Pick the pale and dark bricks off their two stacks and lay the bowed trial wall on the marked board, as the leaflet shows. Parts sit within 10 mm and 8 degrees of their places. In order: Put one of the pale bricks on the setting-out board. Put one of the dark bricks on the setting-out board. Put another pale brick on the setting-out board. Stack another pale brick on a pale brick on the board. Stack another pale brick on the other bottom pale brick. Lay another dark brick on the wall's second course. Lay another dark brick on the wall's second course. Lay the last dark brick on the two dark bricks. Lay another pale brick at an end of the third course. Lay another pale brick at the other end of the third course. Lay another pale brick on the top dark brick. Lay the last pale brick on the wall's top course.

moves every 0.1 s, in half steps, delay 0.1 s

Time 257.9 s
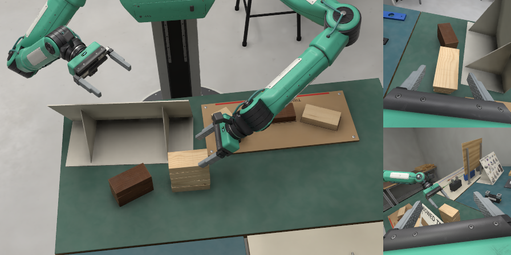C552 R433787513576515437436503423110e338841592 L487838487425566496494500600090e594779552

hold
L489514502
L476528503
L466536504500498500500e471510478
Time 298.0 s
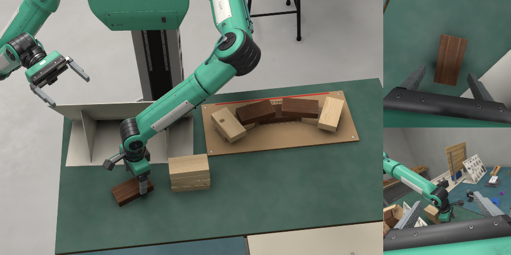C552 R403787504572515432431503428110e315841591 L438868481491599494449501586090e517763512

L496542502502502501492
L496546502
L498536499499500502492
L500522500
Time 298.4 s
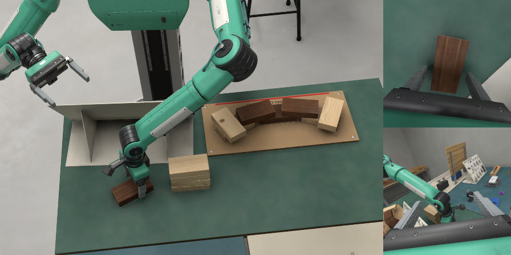C552 R403788504572515432431503428110e315841590 L437876481491599496450499587075e514770512

L502510501
hold
L501500503
L501498503500500500474
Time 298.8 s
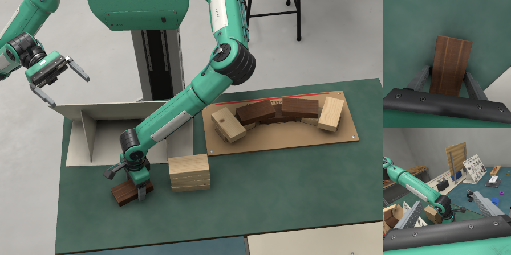C552 R403787504572515432431503428110e315841590 L437878481491599495450500587074e514771512

L502498501
L502498501
hold
hold
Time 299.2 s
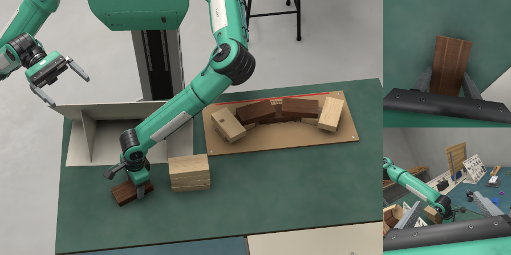C552 R403787504572515432431503428110e315842590 L437879481491599495450500587059e514771512

hold
L502480501
L503460502
L504436501500502500500
L509420501500506500500
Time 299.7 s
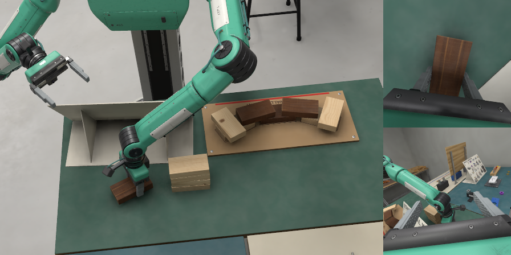C552 R403787504572515432431503428110e315842590 L437869481491599495451500587059e516767512

L516404498500506500500e524444507
L526394498500506500500e535436512
L538392497500506500500e545438516
L550398497500506500500
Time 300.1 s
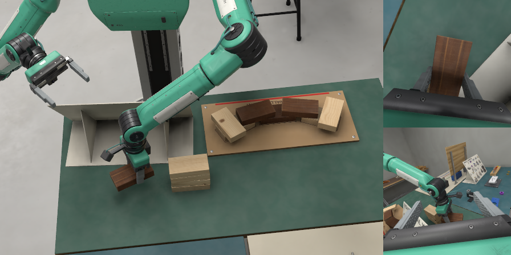C552 R403787504572515432431503428110e315842590 L442850480491599495455500589059e524753515

L567408497502508501500
L582420500502508501500
L594436503500506500500
L601450510500506500500
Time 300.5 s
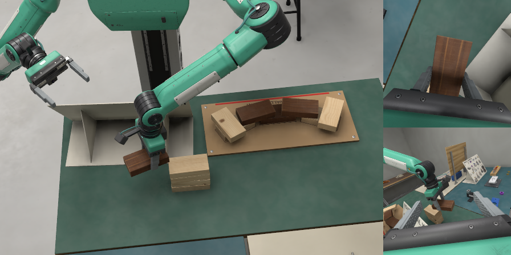C552 R403787504572515432431503428110e315842590 L458833480490599496460500591059e541745521

L607462516501506498500e588482545
L609472520501506498500e588488549
L608484526501506498500e588498552
L609490532500506500500e591506558
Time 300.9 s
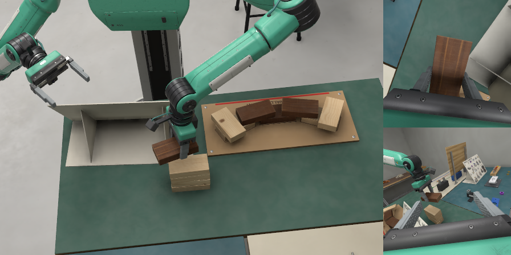C552 R403787504572515432431503428110e315842590 L483827485490599496464500593059e561742532

L607496538500508500500e586508562
L604500543500508500500e581512566
L599504547501506498500
L596506550501506498500
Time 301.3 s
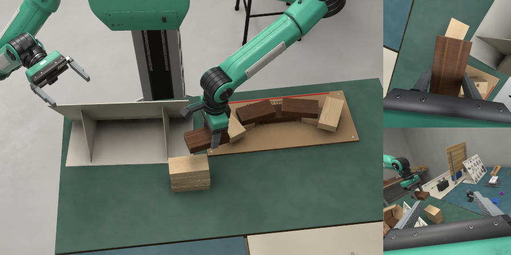C552 R404787504572515432431503428110e315842590 L504828494490599497469500595059e579744547

L593510555501506498500e577548578
L591512558500506500500
L587516563500508500500
L584516566500508500500
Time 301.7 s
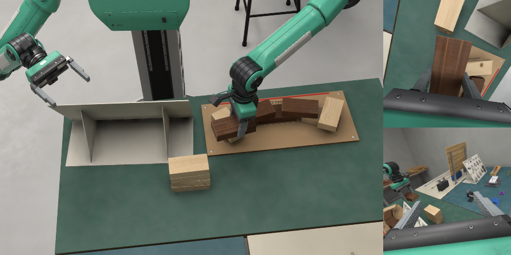C552 R404787504572515432431503428110e315842590 L521830505489599497474500597059e595754566

L579520570501506498500e550558594
L573522571501506498500
L571524574501508498500
L567524576500508500500
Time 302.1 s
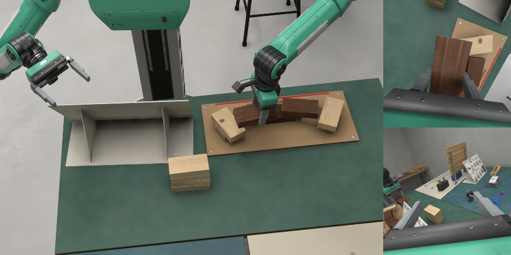C552 R404787504572515432431503428110e315841590 L537835519489599498479500598059e605766589

L560526579500506500500
L555528580501506498500
L551532582501508498500
L545536581500508500500e495546608
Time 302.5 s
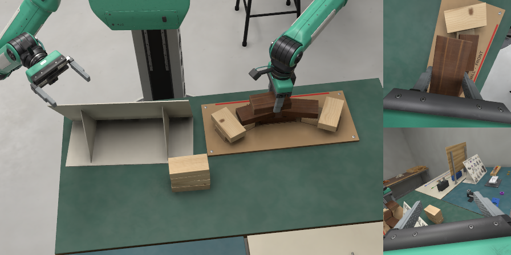C552 R404787504572515432431503428110e315841590 L549841536489599498484500599059e607776613

L536538572500508500500e489540592
L526540561501508498500e489534574
L515536542501506498500e493512543
L507528522500506500500e496498514
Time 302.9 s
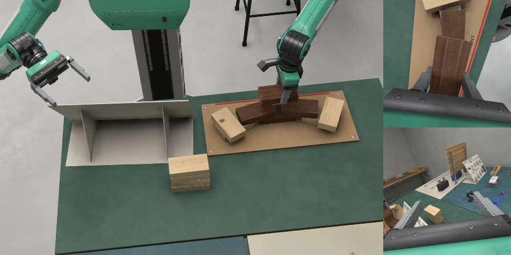C552 R404787504572515432431503428110e315842590 L555850549489599499490500599059e605783630

L501516510e501490503
L498504503500502500500e501496496
hold
hold
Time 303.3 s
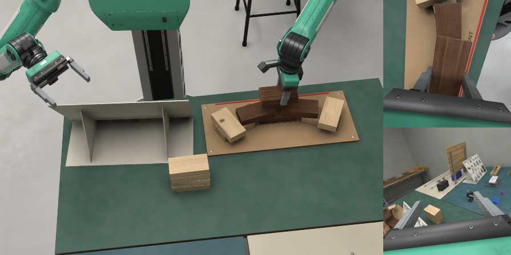C552 R404787504572515432431503428110e315842590 L555852550489599499492500600059e605782630

hold
hold
hold
L496498502
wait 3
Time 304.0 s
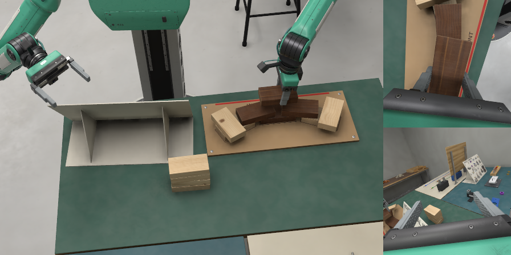C552 R404787504572515432431503428110e315842590 L555852550489599499492500600059e605782630

L499510502e502488489
L498524499e505480482
L498534499e504482476
L500536500e504482479
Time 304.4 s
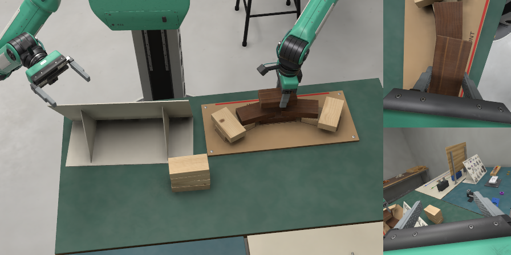C552 R404787504572515432431503428110e315842590 L555857549489599500492499600059e606779627

L499528502e503484481
L499518502
L499508502
L499504502500500500521
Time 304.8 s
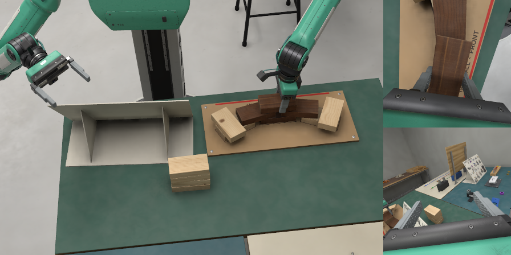C552 R404787504572515432431503428110e315842590 L555862549489599500492500600059e607777625

L499500502
hold
hold
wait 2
L504482501500500500510
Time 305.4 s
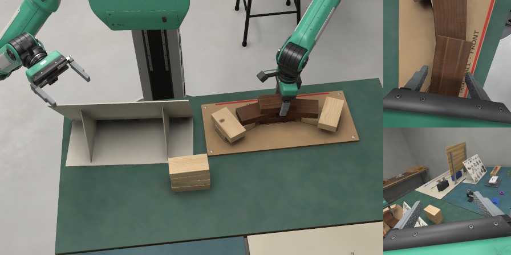C552 R404787504572515432431503428110e315842590 L555862549489599500492499600080e607777624

L505464496
L493450481499500504500
L475446462499500509500
L453452444499500516500
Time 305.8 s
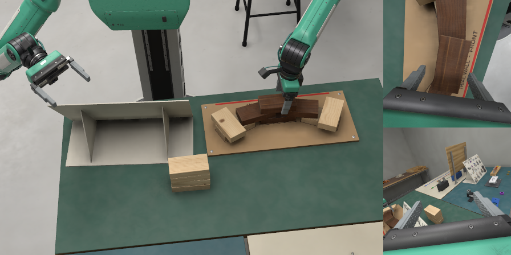C552 R404787504572515432431503428110e315842590 L553853545486599499492500600090e607777623

L437464436499500519500
L427472432498500521500
L423476432497500522500
L421478430497500522500
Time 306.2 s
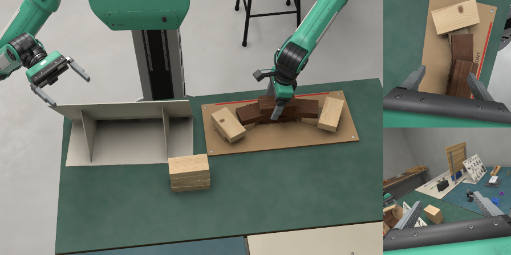C552 R404787504572515432431503428110e315842590 L539847530471596499492499600090e607774605

L422480433497500522500
L422482433497500522500
L423484432496500521500e476482410
L422486433496500521500e476482414
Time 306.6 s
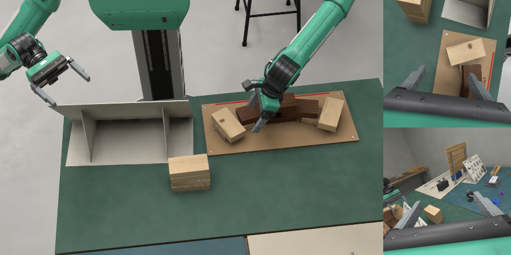C552 R404787504572515432431503428110e315842590 L523844516457590498492499600090e604770586

L422486433497500522500e470486412
L420488432497500522500
L420490432497500522500
L421494435497500522500
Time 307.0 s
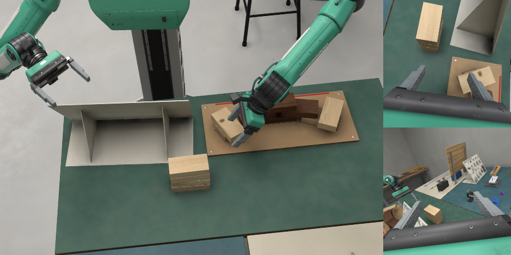C552 R404787504572515432431503428110e315841591 L507842501443582497493499600090e598768569

L421496438497500522500
L427504447497500519500
L437512458497498519500
L453516473497498519500
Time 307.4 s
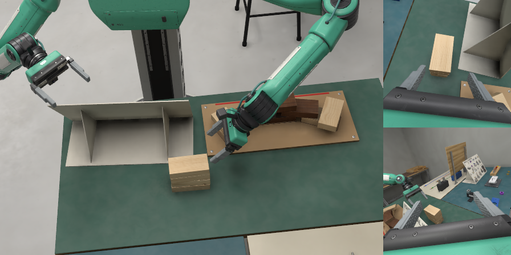C552 R404787504572515432431503428110e315841591 L493842490433574496493499600090e590773555

L472516488496500517500
L488510499498500511500
L496504502
hold
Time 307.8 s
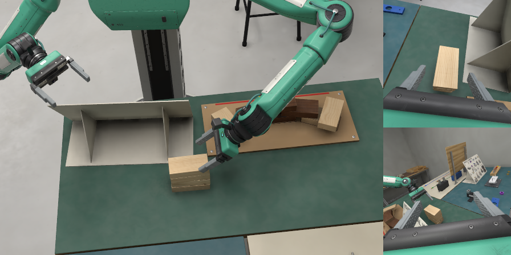C552 R404787504572515432431503428110e315841591 L487845487426567495492500600090e589777554

hold
hold
Le498512499
Le503528507
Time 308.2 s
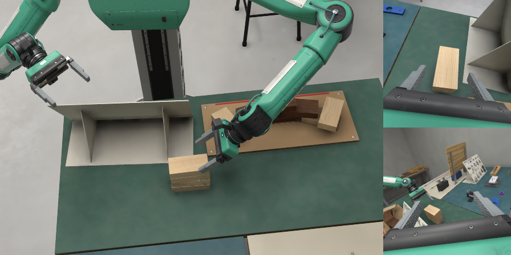C552 R404787504572515432431503428110e315842590 L487845487426567495492500600090e589778554

Le502540508
Le500538507
Le501540510
Le497544508
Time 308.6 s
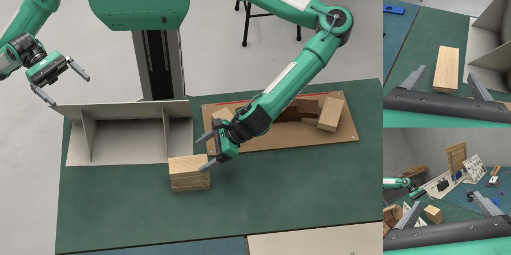C552 R404787504572515432431503428110e315842590 L487845487426567495493500600090e590786556

Le496542507
hold
hold
L499498502500500500500
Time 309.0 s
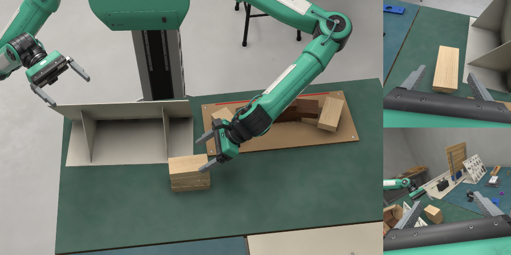C552 R404787504572515432431503428110e315842590 L487845487426567495492500600090e590791558

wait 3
L497498501 B499500501
L495498497 B497501501
L491498492500502500500 B496501502
L488496489 B494501503
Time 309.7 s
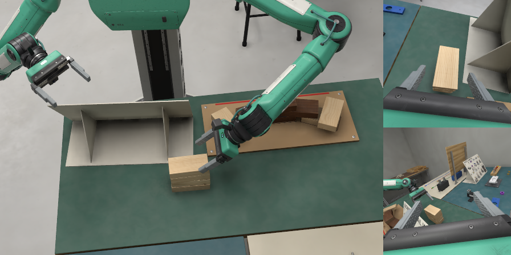C552 R404787505572515432431503428110e316842591 L487845487426567495493500600090e589791558

L486498486500502500500 B493502505
L485498483 B491503505
L483498479500502500500 B490503506
L480498477 B489503506
